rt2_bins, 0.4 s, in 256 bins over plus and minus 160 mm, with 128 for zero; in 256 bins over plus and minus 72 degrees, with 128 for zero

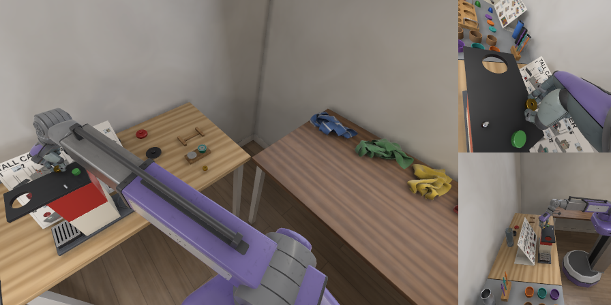R 710 365 309, 0 1 -100, 71 71 0, 18, tips 15 28 122, 24 62 123, 6 62 123, -8 29 64, -17 31 57. Base. Camera 22 130 894, 55 -36 -75, -55 -84 0

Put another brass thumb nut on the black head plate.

0 127 127 127 128 128 120 247 127 127 129 128 128 128 128 128 128 128 128 128 128 128 128 128 128 128
